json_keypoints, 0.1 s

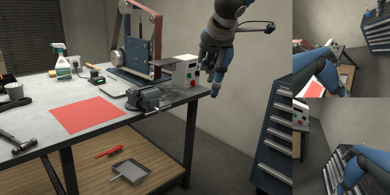R 642 103 1081, 0 0 -100, 100 0 0, 154, tips 26 -17 196, 37 167 199, 7 168 200, -22 168 194. L 402 659 1143, 2 9 -100, -100 3 -1, 80, tips 27 0 199, 26 -142 200, 10 -70 120, -18 -64 107. Camera -400 798 1421, 91 13 -40, 14 -99 0
{"right": {"points": [642.6, 102.8, 1201.1, 555.7, 102.6, 1081.2, 729.3, 102.8, 1081.0], "thumb": [26.3, -17.3, 196.4], "index": [37.1, 167.0, 198.5], "middle": [7.0, 167.8, 199.6], "ring": [-22.1, 168.4, 193.7]}, "left": {"points": [400.0, 648.4, 1262.6, 351.7, 660.7, 1142.5, 452.1, 658.0, 1143.8], "thumb": [26.7, 0.5, 199.0], "index": [26.5, -141.6, 199.8], "middle": [10.4, -70.1, 119.8], "ring": [-18.2, -64.5, 106.6]}}

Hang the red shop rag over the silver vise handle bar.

{"right": {"points": [642.6, 102.4, 1201.1, 555.6, 102.2, 1081.2, 729.2, 102.3, 1081.1]}, "left": {"points": [390.3, 696.6, 1248.3, 346.8, 723.1, 1129.7, 441.9, 718.6, 1132.0], "thumb": [26.7, -5.9, 198.1], "index": [26.3, -138.5, 199.8], "middle": [10.6, -70.5, 119.9], "ring": [-18.1, -64.5, 107.0]}}
